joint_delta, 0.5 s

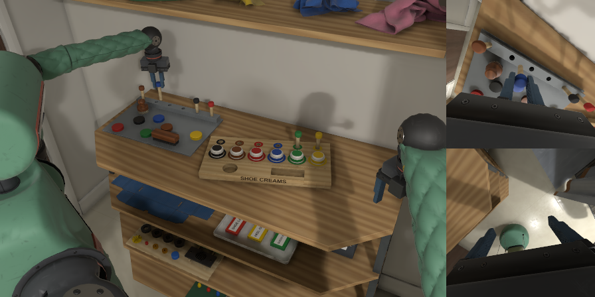R joints 70 48 -52 107 -97 115 -128, 751 -288 1080, 0 0 -100, 0 -100 0, 110. L joints 80 81 -83 76 89 -85 42, 693 855 926, 1 0 -100, 73 -68 0, 24. Torso joints 643. Camera 102 -636 1773, 41 68 -61, 84 -54 -5

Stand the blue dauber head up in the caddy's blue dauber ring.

R500500500501500500501500 L519466489596491488630496
